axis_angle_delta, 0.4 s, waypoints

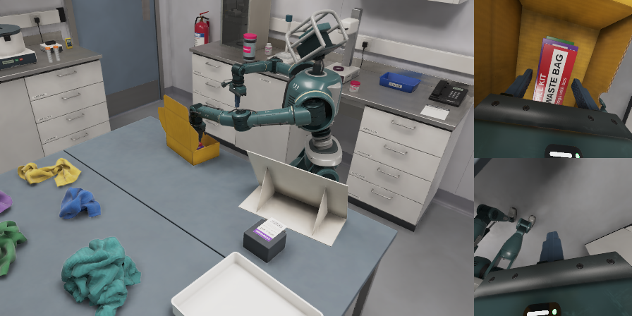R 399 -291 160, -1 -1 -100, 59 -81 0, 0. L 615 -18 51, 16 -16 -97, -72 -69 0, 78. Base. Camera 315 1692 1028, 3 -85 -53, -100 -6 4

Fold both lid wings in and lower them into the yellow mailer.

right position: 0.0 0.0 0.0; gripper: 0.0
left position: -2.3 1.9 7.1; rotation: -0.02 0.03 -1.00 8.0; gripper: 7.2
base: 0.0 0.0 0.0
